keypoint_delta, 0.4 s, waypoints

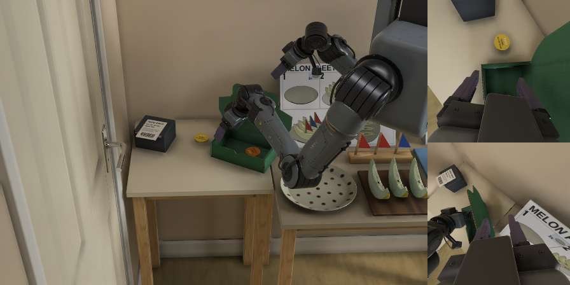R 223 1000 1796, -47 81 35, 60 0 80, 42. L 43 1187 1708, -35 89 31, 67 0 75, 84. Base. Camera 1289, 0 59 81, 100 0 0

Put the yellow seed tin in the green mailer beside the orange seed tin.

R500500500 L429517573475495503494496488 B500500500
